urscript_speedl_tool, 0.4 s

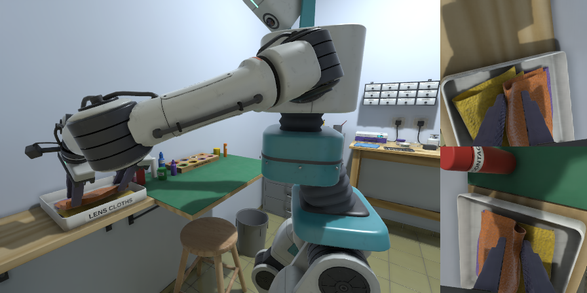R -356 283 692, -51 85 15, 67 50 -55, 25. L -443 282 583, -39 87 31, -67 -50 55, 25. Base. Camera 336, 0 21 98, 100 1 0

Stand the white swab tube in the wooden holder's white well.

speedl(in_tool([-0.002, 0.023, -0.017, -0.14, -0.02, 0.02]), a=5) # right
rq_move(205) # right
speedl(in_tool([0.001, -0.023, -0.016, 0.13, 0.01, 0.00]), a=5) # left
rq_move(205) # left
set_base([0.000, 0.000, 0.000])
